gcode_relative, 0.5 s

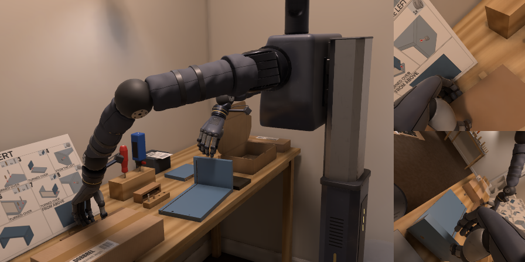R 383 -29 152, 18 6 -98, -24 97 1, 23, tips 15 28 125, 21 66 125, 4 66 126, -12 66 122, -28 69 109. L 533 421 24, -30 0 -95, -95 0 30, 50, tips 15 -14 124, 21 -80 125, 4 -79 125, -13 -80 122, -28 -82 109. Base. Camera -384 1145 569, 56 -79 -23, -82 -57 -4

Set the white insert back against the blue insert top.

T1 G91 G1 X0.0 Y0.0 Z0.0 A0.0 B0.0 C0.0 S23.1
T2 G91 G1 X-12.3 Y-0.4 Z14.7 A0.3 B1.5 C0.0 S49.8
